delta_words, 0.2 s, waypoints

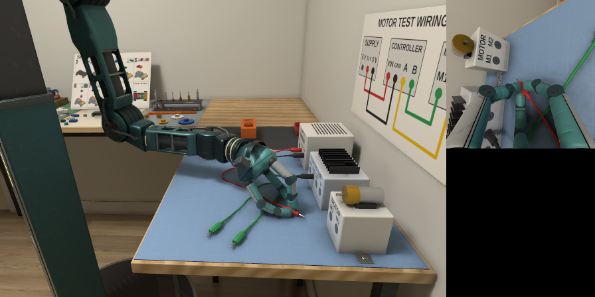R 130 346 500, 59 61 -52, -46 79 40, 7, tips 0 -8 149, 12 7 151, -12 7 151. Base. Camera 364, -1 39 92, 100 3 0

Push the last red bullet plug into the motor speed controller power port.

R down 2 near 1 tipaway 0 close 7t500501500i491495496m508496496 B500500500
